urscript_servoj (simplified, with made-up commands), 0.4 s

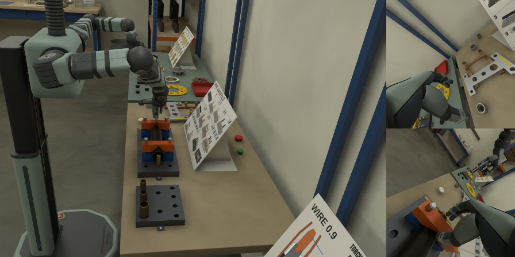R joints 105 12 49 97 13 -11 -90, 441 55 127, 3 1 -100, -1 100 1, 38, tips 13 14 104, 19 64 106, 5 64 106, -9 34 54. L joints 156 85 31 122 73 23 -37, 430 422 233, -1 0 -100, -93 -37 1, 65, tips 13 0 104, 20 -78 106, 6 -78 105, -8 -34 56. Torso joints 821. Base. Camera 342 -1327 808, 18 87 -46, 98 -16 8
right: servoj([1.8345, 0.2116, 0.8556, 1.6955, 0.2216, -0.1945, -1.5778])
right: rq_move(136)
right: set_thumb([0.013, 0.014, 0.104])
right: set_index([0.019, 0.064, 0.106])
right: set_middle([0.005, 0.064, 0.106])
right: set_ring([-0.009, 0.034, 0.054])
left: servoj([2.7216, 1.4845, 0.5472, 2.1364, 1.2682, 0.4003, -0.6381])
left: rq_move(48)
left: set_thumb([0.013, 0.000, 0.104])
left: set_index([0.020, -0.078, 0.106])
left: set_middle([0.006, -0.078, 0.105])
left: set_ring([-0.008, -0.034, 0.056])
set_torso([0.821])
set_base([0.000, 0.000, 0.0000])

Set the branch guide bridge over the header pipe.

right: servoj([1.9611, 0.3644, 0.8877, 1.8798, 0.2985, -0.1198, -1.4568])
right: rq_move(138)
right: set_index([0.020, 0.064, 0.106])
right: set_middle([0.006, 0.064, 0.106])
right: set_ring([-0.009, 0.034, 0.055])
left: servoj([2.3145, 1.2242, 0.5237, 1.9309, 0.7304, 0.3787, -0.7976])
left: set_middle([0.006, -0.079, 0.105])
set_base([0.000, 0.000, 0.0003])
